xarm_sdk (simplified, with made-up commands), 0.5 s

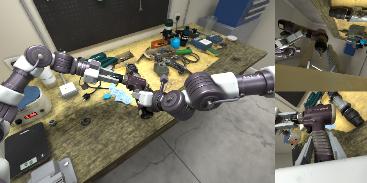R 513 76 1075, 58 59 -56, 42 -81 -42, 45. L 562 179 1112, 22 -88 -42, 96 27 -6, 37. Camera 136 16 1507, 67 12 -73, 17 -98 0
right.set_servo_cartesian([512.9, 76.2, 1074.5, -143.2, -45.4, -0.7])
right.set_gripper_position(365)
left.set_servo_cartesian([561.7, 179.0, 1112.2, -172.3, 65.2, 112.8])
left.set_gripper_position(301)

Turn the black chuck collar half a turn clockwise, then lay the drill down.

right.set_servo_cartesian([511.6, 76.8, 1076.0, -142.9, -45.6, -0.7])
right.set_gripper_position(287)
left.set_servo_cartesian([562.1, 178.1, 1114.0, -172.5, 65.9, 112.7])
left.set_gripper_position(489)
